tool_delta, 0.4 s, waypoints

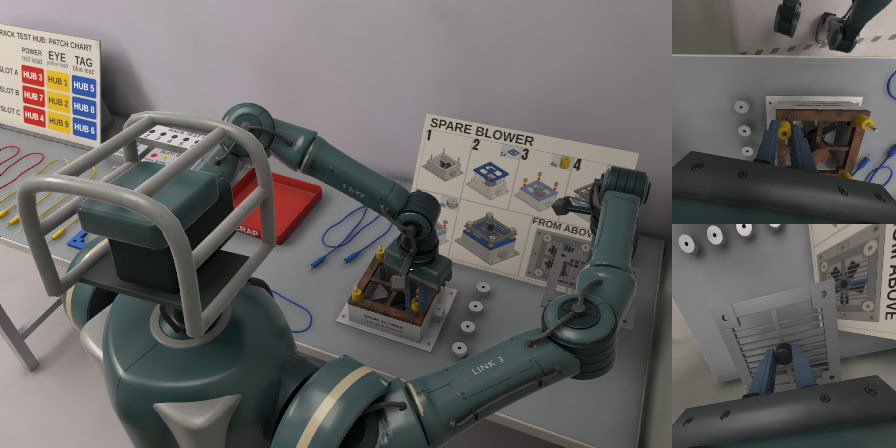R 398 824 746, 0 100 1, 43 -1 90, 22. L 87 859 747, 1 100 0, -79 0 62, 16. Base. Camera 968, -5 66 75, 100 7 0

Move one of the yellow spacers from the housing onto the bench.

R500500499501501500491 L503547459500501500494 B499500500
